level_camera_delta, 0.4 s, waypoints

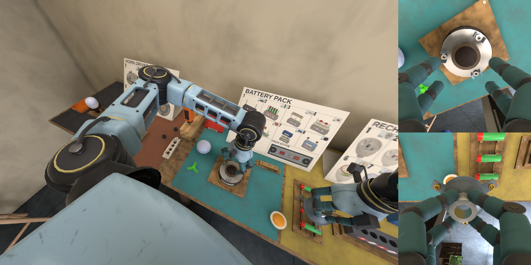R 348 422 70, 0 100 0, 90 0 -44, 10, tips 19 -15 129, 19 11 130, -19 11 130, -19 -14 131. L 143 495 250, 0 100 1, 56 1 -83, 59, tips 19 38 131, 19 -38 131, -19 -37 131, -19 37 131. Base. Head 41 50. Camera 619, 0 77 64, 100 0 0

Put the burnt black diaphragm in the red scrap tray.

R499500500500500500490t500509496i500480490m500482491r500522489 L501507497500500500499t500500500i500500500m500500500r500500501 B500500500 E499500
